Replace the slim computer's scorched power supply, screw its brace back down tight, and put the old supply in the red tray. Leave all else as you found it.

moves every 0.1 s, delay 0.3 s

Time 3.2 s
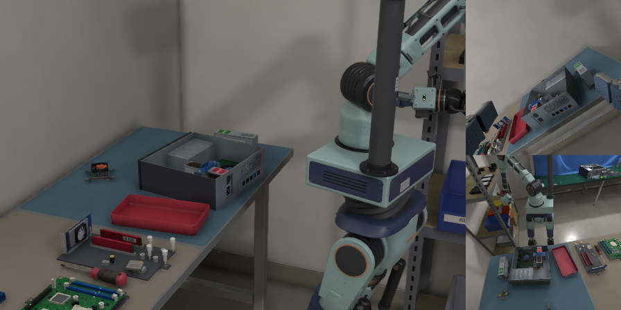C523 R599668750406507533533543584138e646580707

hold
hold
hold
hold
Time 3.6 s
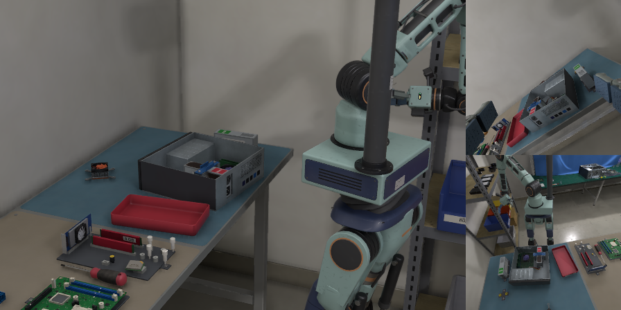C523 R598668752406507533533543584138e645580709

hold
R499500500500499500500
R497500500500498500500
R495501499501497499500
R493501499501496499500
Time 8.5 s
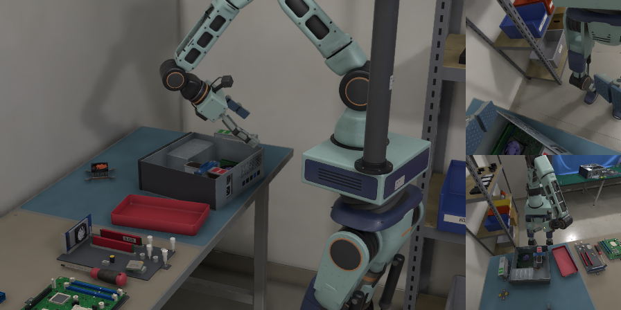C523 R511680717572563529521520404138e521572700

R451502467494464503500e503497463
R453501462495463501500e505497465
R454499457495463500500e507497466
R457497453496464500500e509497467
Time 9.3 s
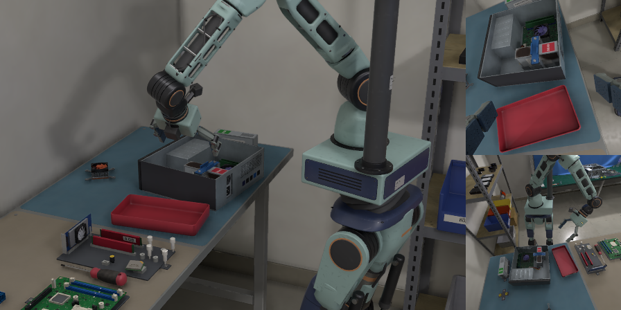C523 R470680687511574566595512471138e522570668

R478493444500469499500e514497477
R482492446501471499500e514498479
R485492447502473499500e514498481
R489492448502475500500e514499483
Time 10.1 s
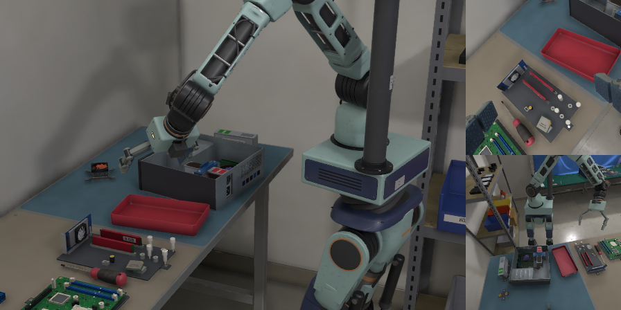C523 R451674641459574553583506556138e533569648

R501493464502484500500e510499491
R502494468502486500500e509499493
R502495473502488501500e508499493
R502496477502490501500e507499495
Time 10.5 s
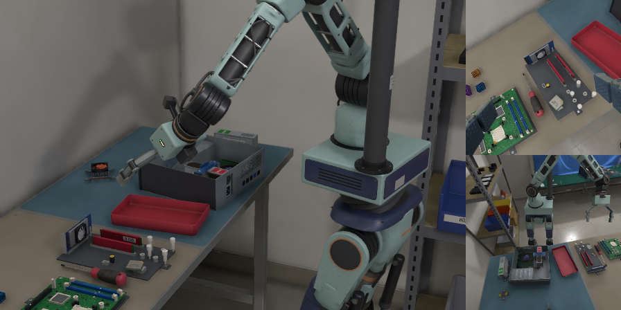C523 R450670623446573542564503577138e538568643

R502496481501492500500e506499496
R502497486501494500500
R501498491501496500500
hold
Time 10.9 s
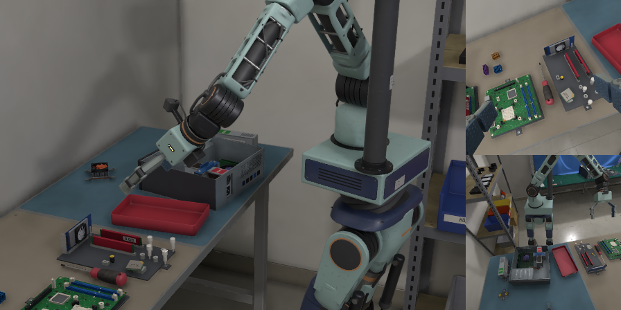C523 R451668611439571534550501587138e542568640

R500500499
hold
hold
R498504501500500500460
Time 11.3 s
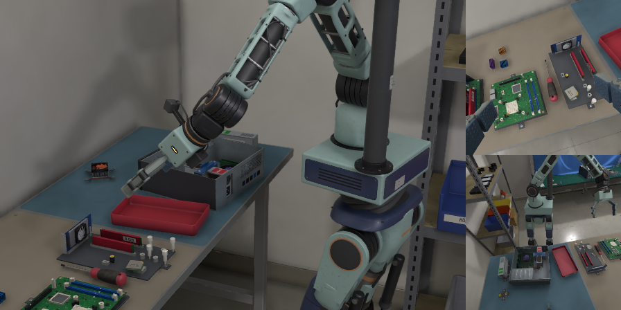C523 R451668608437571532545500589138e543568639

R496510502500500500460
R493520504500500500460
R490528506500500500460
R487535508500500500460
R486539508499500501460
R486539507499500501473
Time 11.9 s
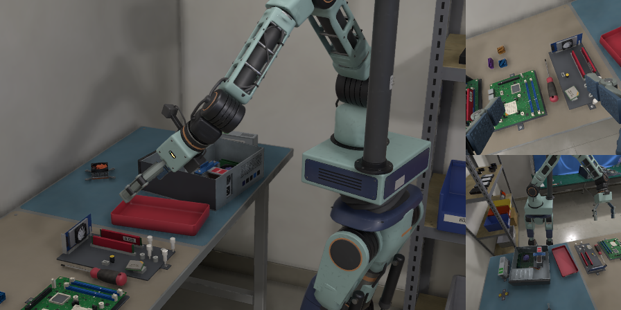C523 R449672609437571532545500589114e541570637

R486540508500500500500
R485540508
R485541509
R486539508
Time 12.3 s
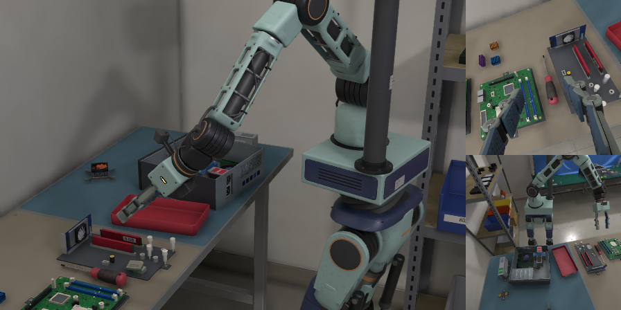C523 R444688612437570532546500589058e534578632

R487538507
R487536507
R489531507499501500500
R492522505
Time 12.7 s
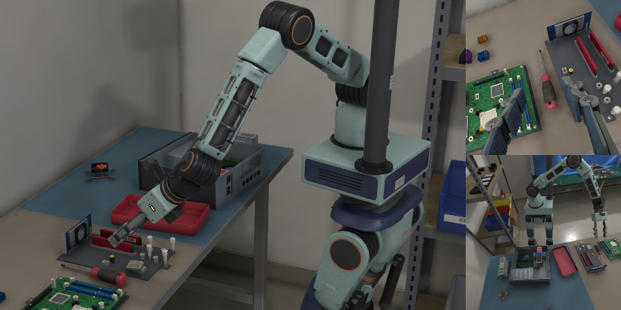C523 R437705616437571533546500589058e527590627

R495513502
R498506501
hold
hold
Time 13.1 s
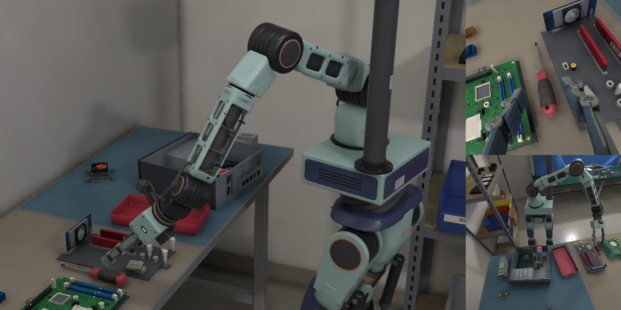C523 R432719619438571533547500588058e521600625

hold
hold
hold
R500500499
hold
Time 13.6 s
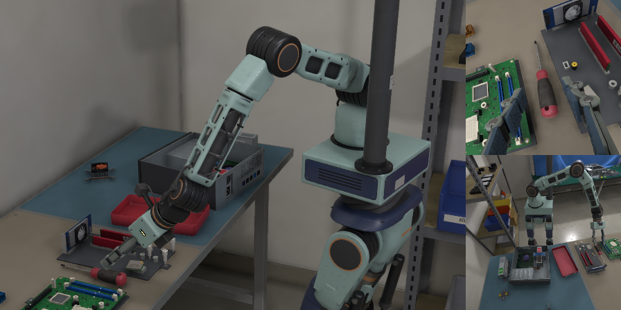C523 R432720619437571533547500588058e521601624

R501500499
hold
hold
R498502501500500500480
R496504502
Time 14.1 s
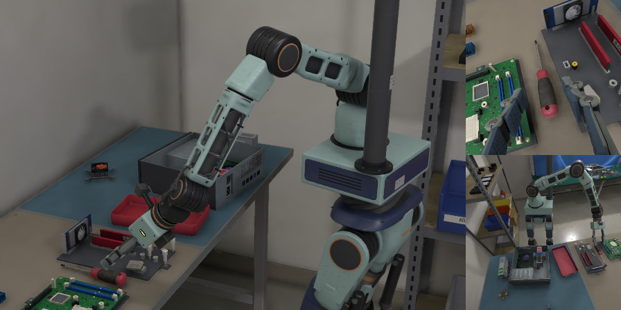C523 R432720618437571533547500588058e521601624

R493509503
R491512503
R492514503
R494513502
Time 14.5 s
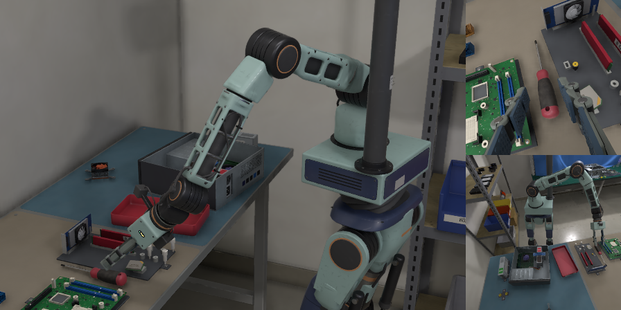C523 R431721619437571533547501588042e521602624

R497514502
R499512501
R500511500
R500507499
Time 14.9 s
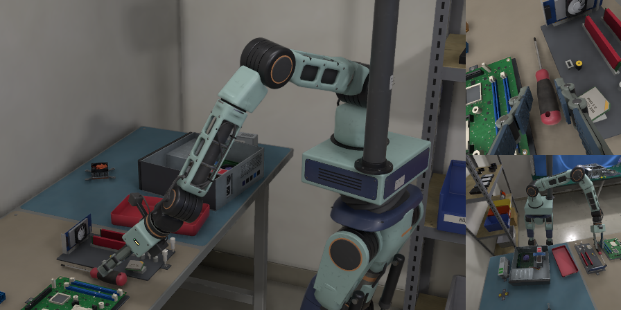C523 R428727620438571533547500588038e518608624

R500505500
hold
hold
R500500500500500500462
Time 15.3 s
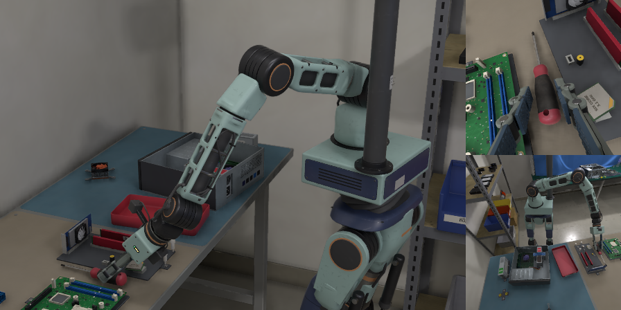C523 R428731620437571533547500588038e517611623

hold
hold
hold
hold
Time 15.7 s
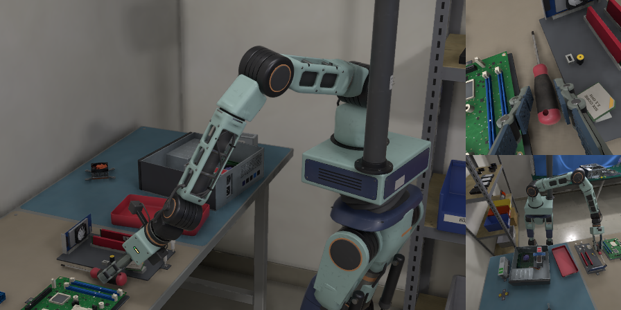C523 R428732620437571533547500589032e517612623

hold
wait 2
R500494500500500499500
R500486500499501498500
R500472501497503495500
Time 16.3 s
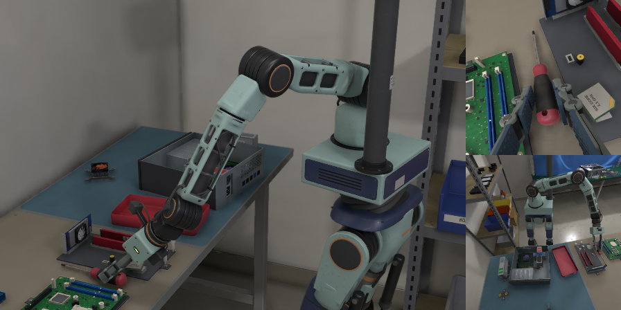C523 R428732620437571533547500589030e517612623

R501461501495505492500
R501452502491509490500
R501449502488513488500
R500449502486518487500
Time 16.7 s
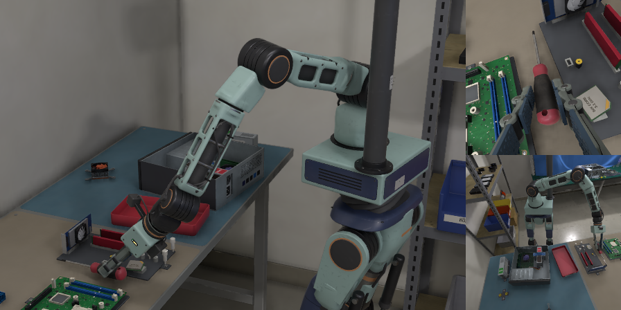C523 R428726620440574532548500588031e516606627

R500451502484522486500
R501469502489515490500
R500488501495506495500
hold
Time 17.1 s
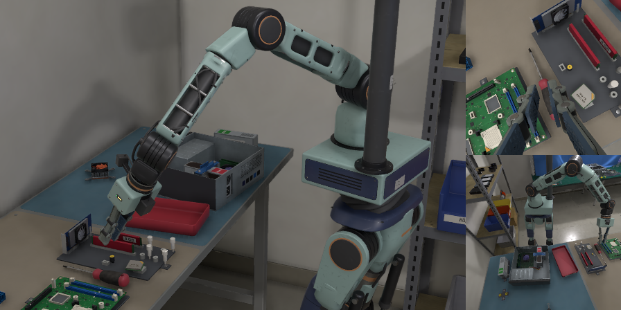C523 R428705621459586528564505577011e513592644

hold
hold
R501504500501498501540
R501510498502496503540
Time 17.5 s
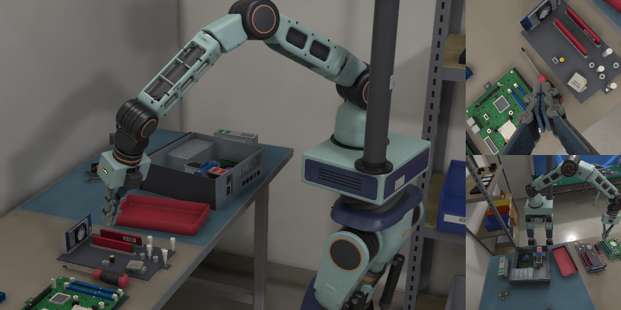C523 R429697621471593524574506567000e511590650

R502518497505493506540
R504526497508490509540
R505534496511487511536
R505537495512486512500
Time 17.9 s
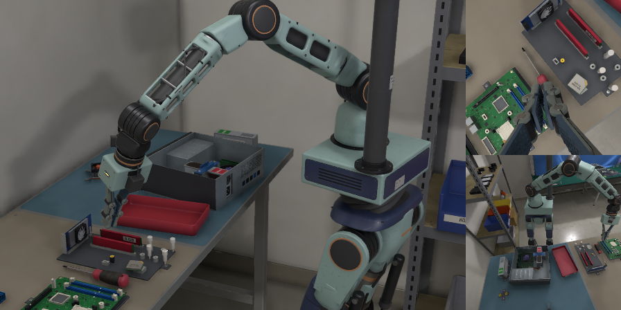C523 R429699621468592524572507569009e511590649

R505536495512487512500
R504531496511489510500
R503521497508492507500
R501512499505495505500
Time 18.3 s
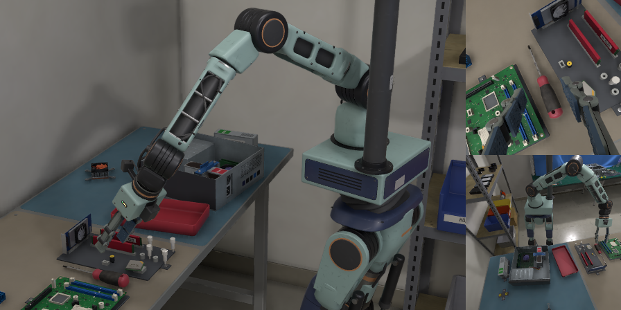C523 R430712620451582530558505581058e515594637

R501506500
hold
hold
hold
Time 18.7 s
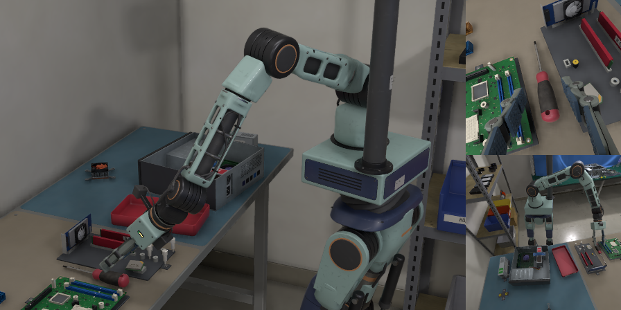C523 R431722618438571532547501588058e520603624

hold
hold
R500500501
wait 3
R498503500501500500484
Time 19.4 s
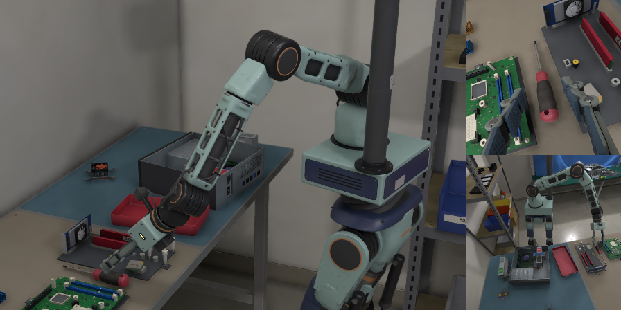C523 R431722619437571533546500589058e521603624

R497507501
R495511501
R493514501
R494516502
R496515501
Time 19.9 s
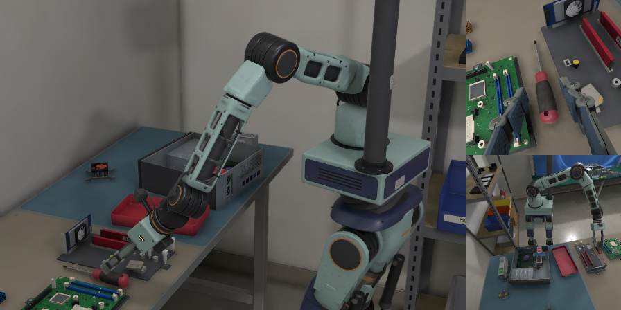C523 R431724619437571533547500589046e520605623

R498512500
R499510500
R500508500
R500505500
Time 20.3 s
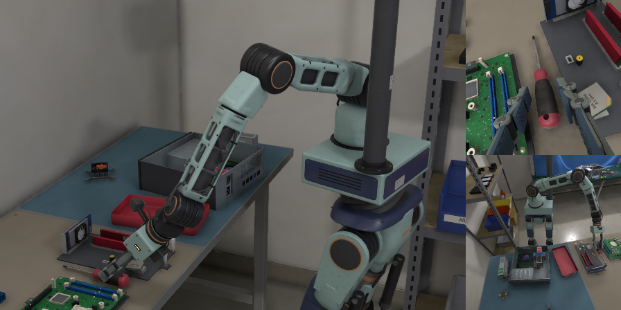C523 R428730619438571533547499588042e518611623

R500502500
hold
hold
hold
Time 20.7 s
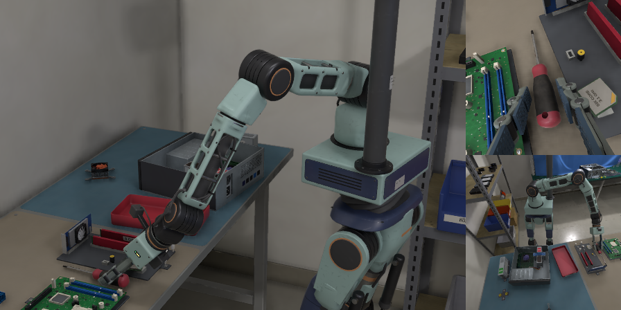C523 R428734619437570533547500589042e517614622

R500502500
R501504500
R500500500
hold
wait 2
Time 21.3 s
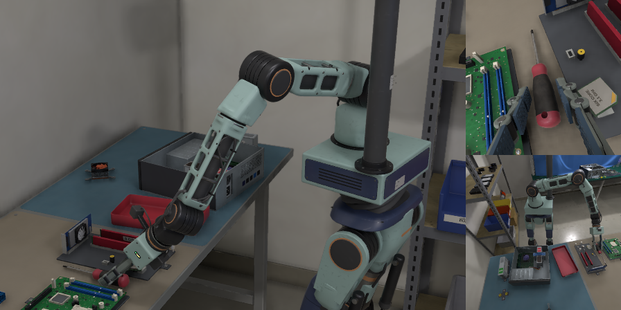C523 R428734619437570533546500589042e517614622

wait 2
R501500500500501500460
R501499500499501500460
R500499499499500500460
R500499500500500500500
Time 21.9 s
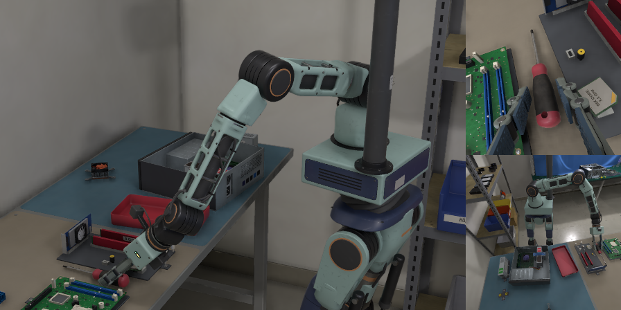C523 R428734619437570533547500588042e517614622

R500499500
hold
hold
hold
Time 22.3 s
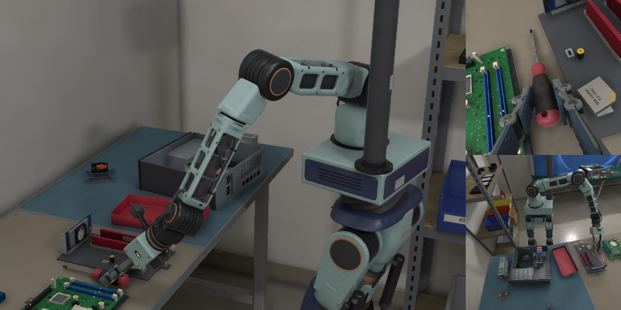C523 R429734619438571533547500588030e517614622

R500494500499501499500
R500485500498501497500
R500472501497503495500
R501461501495505493500
R501453501491509490500
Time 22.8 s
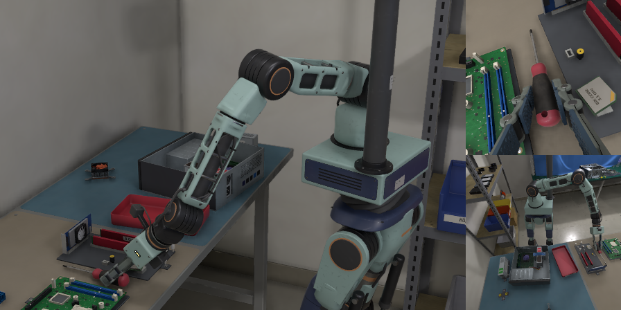C523 R428733619438571533548500588030e517613623

R500448501488513488500
R499447502486518487500
R500450503484521486500
R501452502484523485500
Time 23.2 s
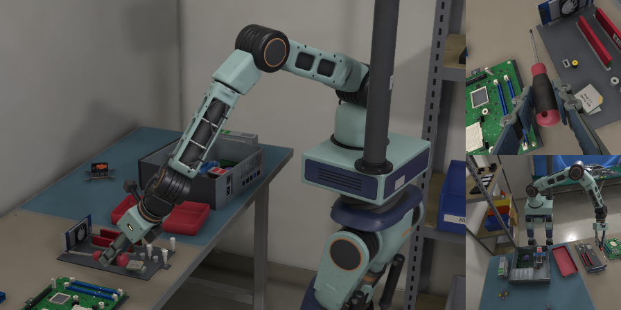C523 R429718619448580531554502584030e514599634

R502454502484524486500
R503462502484525488500
R503469503482525491500
R503479503480524494500
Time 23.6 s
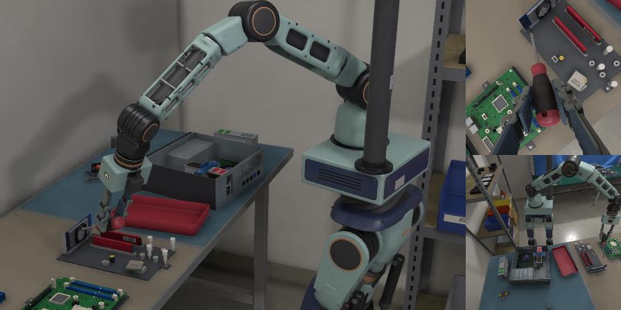C523 R429696620474594523577506563030e510590651

R503486504478525497500
R504491504477525497500
R505492504476524496500
R505496504476523496500
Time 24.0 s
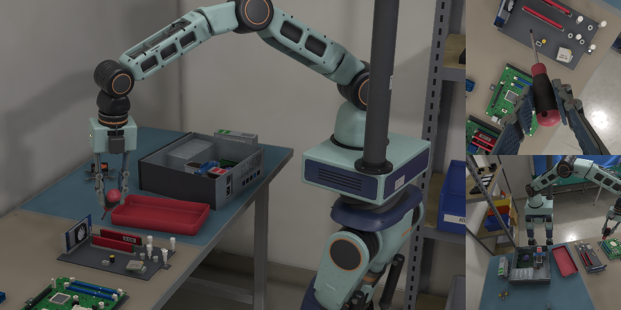C523 R431682621492600503595507530030e508587663

R504501504477521497500
R505509502478518500500
R505516502478517503500
R506521503479515506500
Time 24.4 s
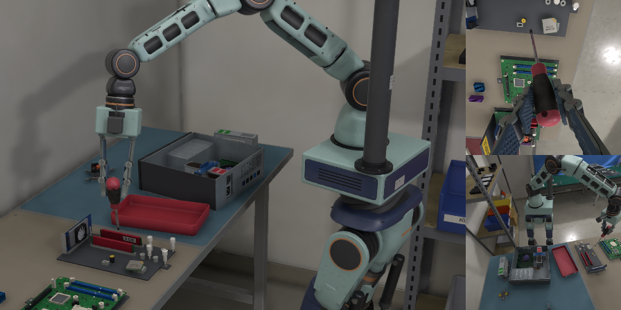C523 R433679623491595471599506491030e511580680

R505524504479514506500
R504523504482511505500
R503523503486508504500
R502522501490504503500
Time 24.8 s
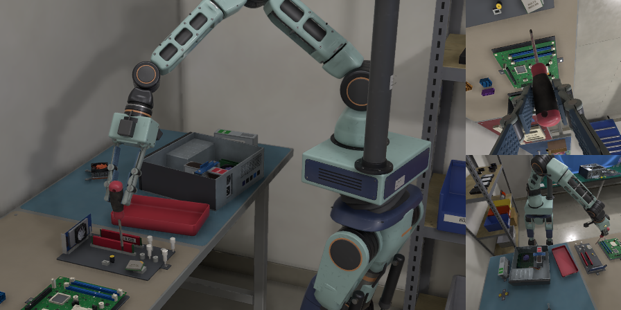C523 R435686624477581446593503464030e513580699

R502520500494501502500
R501515500
R501510500499500501500
hold
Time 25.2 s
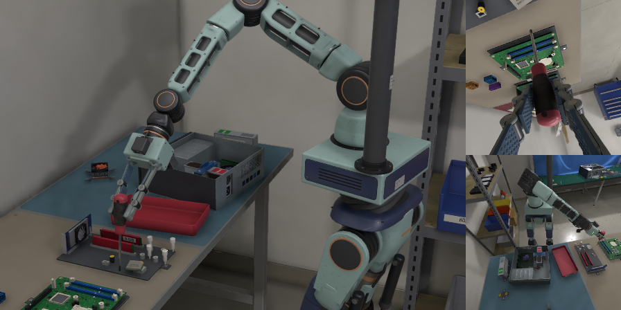C523 R436695625465566434588500453030e510596721

hold
hold
hold
R500501500500500500505
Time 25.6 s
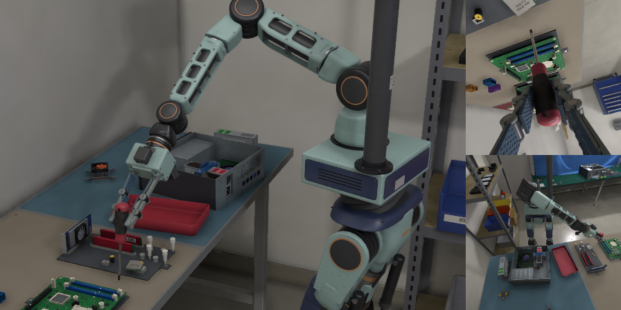C523 R437700625463563432588500453030e509603725

R500502500
R500501499503500498500
R500499498507500496500
R499498496511499494500
